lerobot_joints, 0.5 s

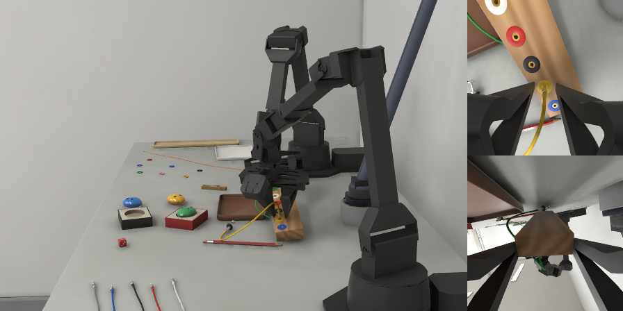R joints 52 16 149 138 68 -162, 191 -98 75, -1 98 -18, -99 1 14, 60. L joints 63 13 108 17 52 114, 203 85 52, -14 -21 -97, -86 50 2, 28. Camera 333 1450 527, -2 -97 -24, -100 3 -2
{"right_j1.pos": 52.1, "right_j2.pos": 15.8, "right_j3.pos": 149.1, "right_j4.pos": 138.5, "right_j5.pos": 68.2, "right_j6.pos": -161.8, "right_grip.pos": 91, "left_j1.pos": 63.2, "left_j2.pos": 13.4, "left_j3.pos": 108.3, "left_j4.pos": 16.5, "left_j5.pos": 52.1, "left_j6.pos": 113.6, "left_grip.pos": 42}

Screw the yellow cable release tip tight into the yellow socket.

{"right_j1.pos": 52.1, "right_j2.pos": 15.8, "right_j3.pos": 149.1, "right_j4.pos": 138.5, "right_j5.pos": 68.2, "right_j6.pos": -161.8, "right_grip.pos": 84, "left_j1.pos": 63.2, "left_j2.pos": 13.4, "left_j3.pos": 108.3, "left_j4.pos": 16.5, "left_j5.pos": 51.5, "left_j6.pos": 113.6, "left_grip.pos": 42}
